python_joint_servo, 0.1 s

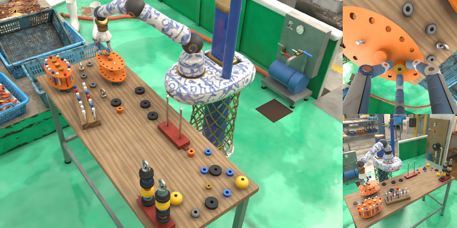R joints 34 52 -42 82 37 60 1, 334 -471 158, 0 -1 -100, 10 -99 1, 31, tips 0 -23 146, 21 12 147, -20 11 146. Torso joints 578. Base. Camera 1091 1262 1326, -43 -61 -67, -82 58 1
arm.servo_j([0.597, 0.904, -0.725, 1.432, 0.639, 1.043, 0.013])
arm.gripper.move(0.031)
arm.move_thumb(0.000, -0.023, 0.146)
arm.move_index(0.021, 0.012, 0.147)
arm.move_middle(-0.020, 0.011, 0.146)
torso.move(0.578)
base.move(0.000, 0.000, 0.000)

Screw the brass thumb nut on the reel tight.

arm.servo_j([0.665, 0.866, -0.608, 1.430, 0.538, 1.011, -0.425])
arm.move_thumb(0.000, -0.024, 0.146)
arm.move_index(0.021, 0.011, 0.147)
arm.move_middle(-0.021, 0.011, 0.146)
